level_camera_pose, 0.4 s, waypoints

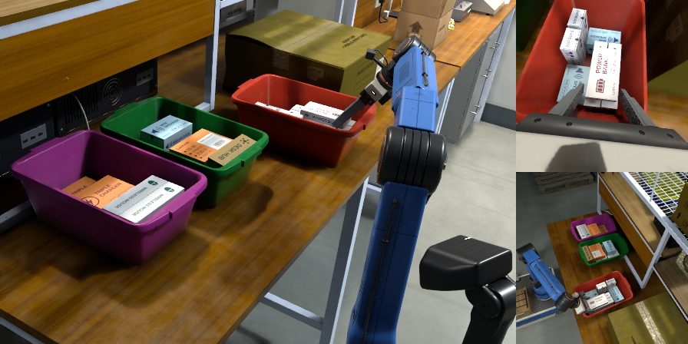R 312 727 1555, -53 81 25, 45 2 89, 86. Camera 832, 5 51 86, 100 -9 0
R578682639447581525545502589086

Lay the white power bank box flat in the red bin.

R584663636
